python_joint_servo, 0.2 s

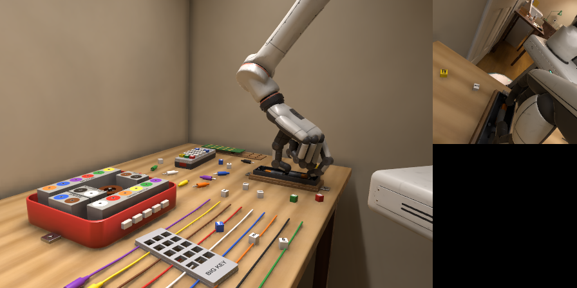R joints -29 34 105 -34 91 146, 443 159 25, 2 1 -100, -76 -64 -2, 25, tips 24 35 155, 23 99 157, 9 64 89, -14 61 79, -31 60 72. Torso joints 493. Base. Camera -252 636 281, 92 -32 -21, -33 -94 3
arm.servo_j([-0.507, 0.600, 1.824, -0.594, 1.588, 2.548])
arm.gripper.move(0.025)
arm.move_thumb(0.024, 0.035, 0.155)
arm.move_index(0.023, 0.099, 0.157)
arm.move_middle(0.009, 0.064, 0.089)
arm.move_ring(-0.014, 0.061, 0.079)
arm.move_little(-0.031, 0.060, 0.072)
torso.move(0.493)
base.move(0.000, 0.000, 0.000)

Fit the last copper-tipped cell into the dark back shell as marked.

arm.servo_j([-0.506, 0.599, 1.824, -0.594, 1.588, 2.546])
arm.gripper.move(0.010)
arm.move_thumb(0.025, 0.045, 0.152)
arm.move_index(0.024, 0.090, 0.155)
